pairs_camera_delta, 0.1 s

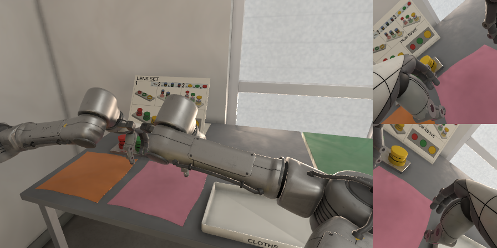R 9 126 638, 2 92 40, 37 -38 85, 44, tips 14 21 134, 26 81 135, 7 81 136, -11 44 72. L -159 103 700, 2 92 40, -37 38 -85, 43, tips 14 -21 134, 26 -81 135, 7 -81 135, -11 -43 71. Base. Camera 1338, -2 -92 -40

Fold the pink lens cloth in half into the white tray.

R: position x=+0 y=+1 z=+6 rotation rx=-0.4 ry=+0.1 rz=-0.1 grip=+1 thumb thumb_x=+0 thumb_y=-1 thumb_z=+0 index index_x=+0 index_y=-1 index_z=+0 ring ring_x=+0 ring_y=+0 ring_z=+0 | L: position x=+0 y=+1 z=+7 rotation rx=-0.4 ry=+0.1 rz=-0.1 thumb thumb_x=+0 thumb_y=+0 thumb_z=+0 index index_x=+0 index_y=+0 index_z=+0 middle middle_x=+0 middle_y=+0 middle_z=+0 ring ring_x=+0 ring_y=+0 ring_z=+0 | base forward=+2 left=+0 turn_left=+0.0
